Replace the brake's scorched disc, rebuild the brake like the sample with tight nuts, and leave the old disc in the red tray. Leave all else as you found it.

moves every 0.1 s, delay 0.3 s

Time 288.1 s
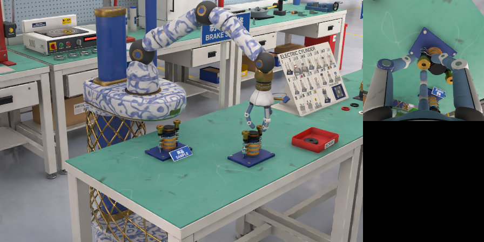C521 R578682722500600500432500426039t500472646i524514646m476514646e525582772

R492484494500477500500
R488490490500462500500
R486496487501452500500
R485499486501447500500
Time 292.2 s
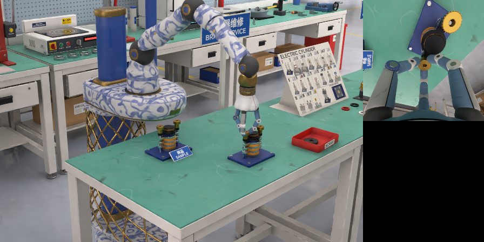C521 R561683708500600500559500419020t500484645i518507646m483511646e512577757

R499499500500518500500t500520488i469492481m524480482
R499499499499518500500
R499499499499518500500
R499499499500518500500
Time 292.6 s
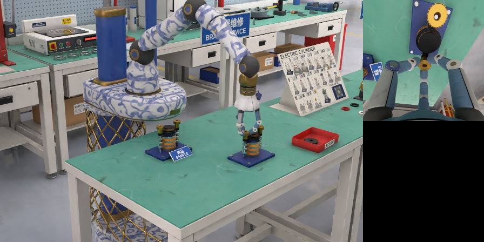C521 R561683708500600500535501406020t500484645i518507646m483511646e514577758

R499499499500518500500
R499499499500518500500
R498499500500518500500
R498499500500518501500i468492481
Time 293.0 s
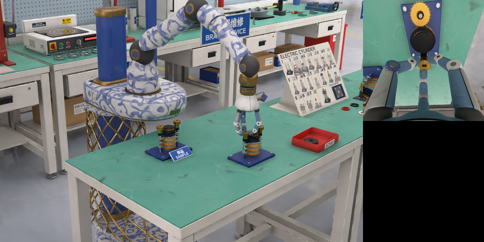C521 R562683708500600500508500400020t500484645i517507646m483510646e515577760

R498499499500518501500
R498499499500518500500
R498499500500518500500
R498499500500518500500
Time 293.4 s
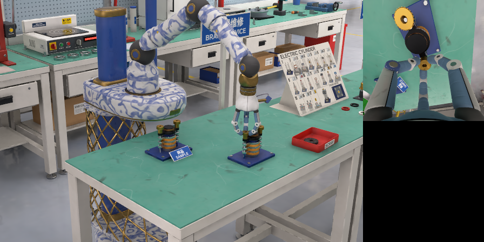C521 R562683708500600500481500402020t500484645i517508646m482509646e517578761

R497499500500518501500
R497499500500518501500
R497499500500518500500i468493481
R497499500500519500500
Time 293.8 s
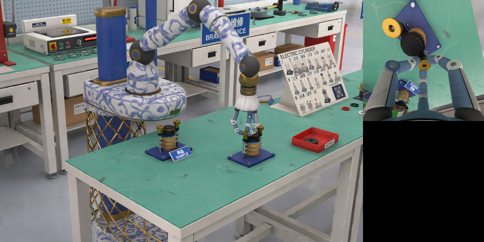C521 R562683708500600500455500411020t500484645i517508646m482509646e518579763

R497499500500518501500
R497499500500513501500
R497499500500508500500e503501505
R497499501500506500500
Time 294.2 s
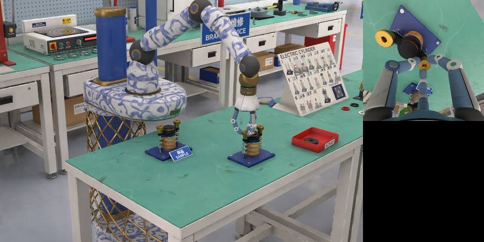C521 R562683708500600500433500426020t500484645i517508646m482509646e520579764

R497499501500506501500
R497499501500506501500
R497499501500506500500
R497499501500506500500i467494481
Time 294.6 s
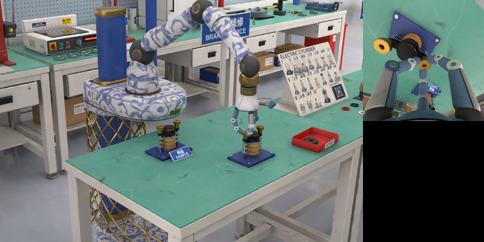C521 R562683707500600500424500435020t500484645i517508646m482509646e521580766

R497499501501506500500
R497499501501506500500
R497499501500507501500
R497499501500507501500
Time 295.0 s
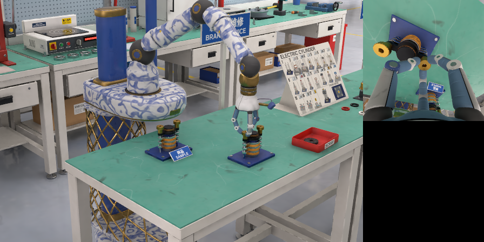C521 R562683707500600499418500442020t500484645i517508646m482509646e521580766

R497499501500507500500
R497499501500511500500
R497499501501515501500
R497499501501513501500
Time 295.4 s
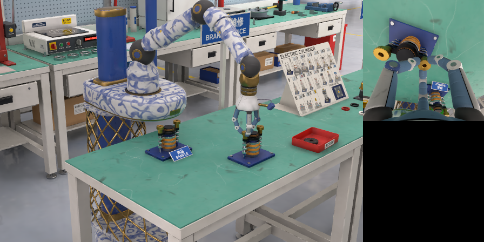C521 R562683707500600500413500451020t500484645i517508646m482509646e522581767

R497499501500509500500
R497499502500506500500
R497499502500506500500
R497499502500506500500
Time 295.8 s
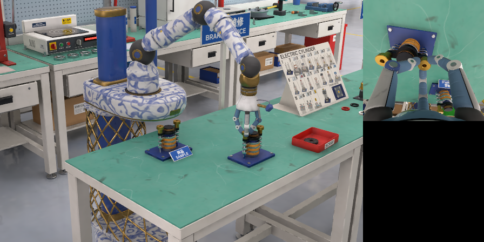C521 R562683707500600500405500467020t500484645i517508646m482509646e523581768

R497499502500507501500
R497499502501512501500
R497499502501516500500
R497499502500518500500
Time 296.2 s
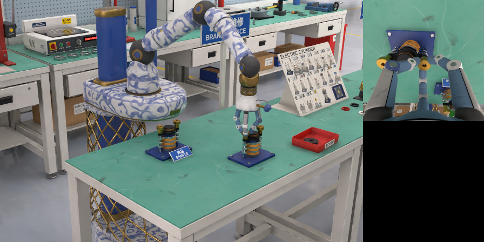C521 R562683707500600499403500476020t500484645i517508646m482508646e523582768

R497499502500518501500
R497499502501518501500
R499499500500499500500
Rt501520489i466497480m525480481
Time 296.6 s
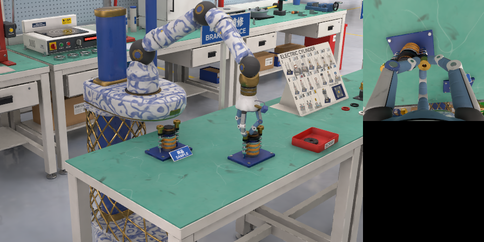C521 R562683707500600499400500500020t500484645i517508646m482509646e524583769

R499499501
hold
hold
hold
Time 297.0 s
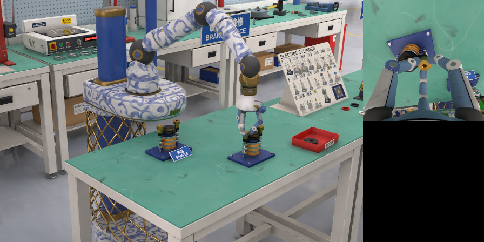C521 R562683707500600499400500502020t500485645i517508646m482510646e524583769

R499499501500504500500
R499499501500508500500
R499499501500510500500t501519490i466496481
R498499501501511500500
R500499500500498500500t501518490i466496480m524478481
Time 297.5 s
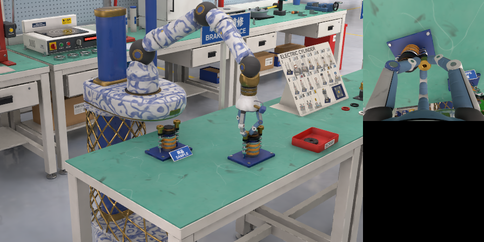C521 R562683707500600499400500507020t500485645i517508646m483510646e525583770

Rt501520489m524478481
hold
Rt501520489i471488481m525480481
hold
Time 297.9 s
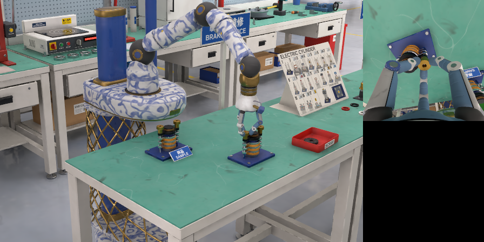C521 R562683707500600499400500508021t500484646i514514646m482510646e525583770

Rt500515492i478490487m520485487
Rt500505498i492496497m507494497
Rt500499500i500501500m499500500
R500500500t500499500i500501500m499500500
Rt500498500i501501500m499500500
Rt500498499i501501499m499500499
Rt500493500i505502500m495502500
Rt500492501i508501500m493503500
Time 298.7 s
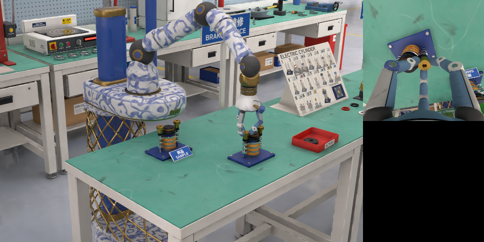C521 R562683707500600499400500509026t500482646i516515647m480512647e525583770

Rt500493501i506499500m495502500
Ri504498500m499500500
R500499500t500498500
R500493500
R500486500
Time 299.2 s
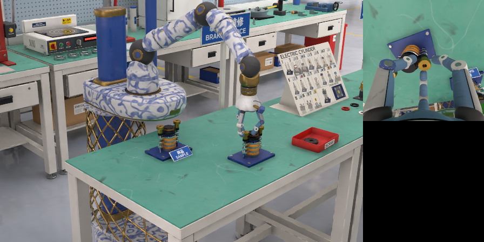C521 R562683707500600499400500509039t500474647i523516646m475514646e525583770

R499477500
R497470499
R491469496501500500500
R483471493
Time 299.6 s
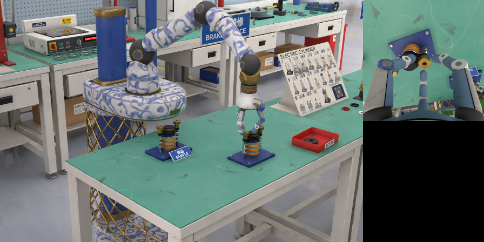C521 R562678707500600499400500509040t500472646i524514646m476514646e523580771

R475476489
R471481487
R476487490
R485492493
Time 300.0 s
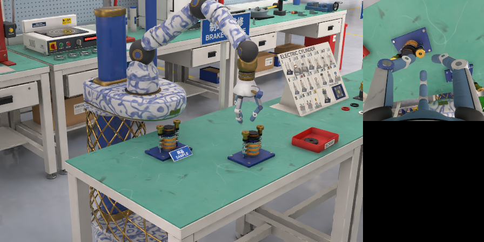C521 R557665705501600500400501509040t500472646i524514646m476514646e517573771

R493496497
hold
hold
hold
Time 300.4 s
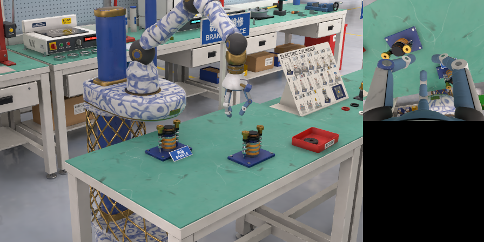C521 R548660701500600500400500509040t500472646i524514646m476514646e514570770

hold
hold
hold
hold
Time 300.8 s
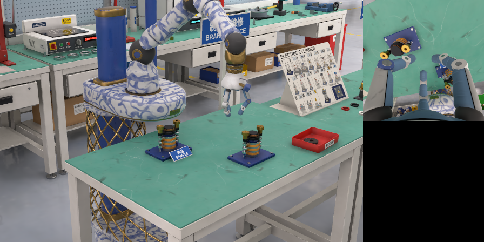C521 R548660701500600500400500509040t500472646i524514646m476514646e514570770

hold
hold
hold
hold
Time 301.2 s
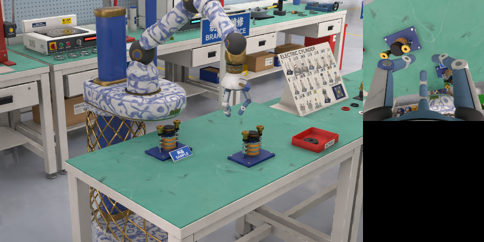C521 R548660701500600500400500509040t500472646i524514646m476514646e514570770

done
